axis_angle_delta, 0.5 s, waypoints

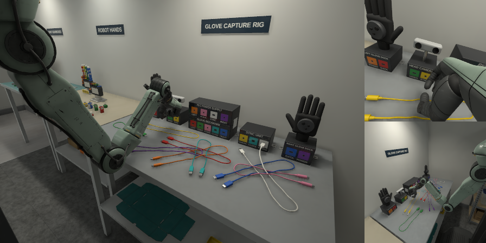R 648 62 77, 6 37 -93, 99 -12 1, 3, tips 23 40 129, 24 72 131, 8 52 89, -13 48 80. Base. Camera -70 -559 467, 74 53 -40, 59 -81 1

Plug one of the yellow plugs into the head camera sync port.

position: -1.0 10.2 -3.4; rotation: 0.06 0.00 1.00 18.5; gripper: 0.3; thumb: 0.0 0.0 0.0; index: 0.0 0.0 0.0; middle: 0.0 0.0 0.0; ring: 0.0 0.0 0.0
base: 0.0 0.0 0.0
